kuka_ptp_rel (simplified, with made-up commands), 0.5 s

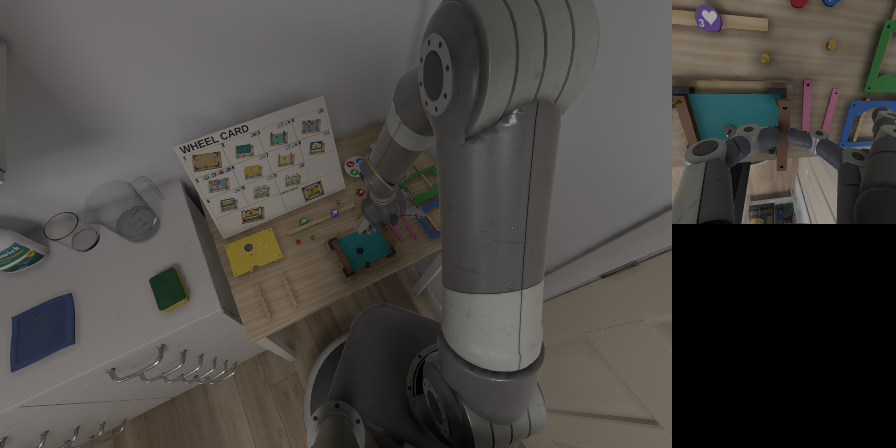R joints -36 32 -3 128 -24 22 89, 434 198 74, 10 -9 -99, 71 -69 14, 6, tips 0 -16 159, 30 113 166, 0 14 161, -30 113 166. Torso joints 831. Base. Head 20 62. Camera 0 179 860, 44 16 -88, 35 -94 0

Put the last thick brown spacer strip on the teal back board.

PTP_REL {A1 -1.17, A2 0.51, A3 -0.58, A4 1.05, A5 0.04, A6 -1.77, A7 1.35}
GRIP(0.0)
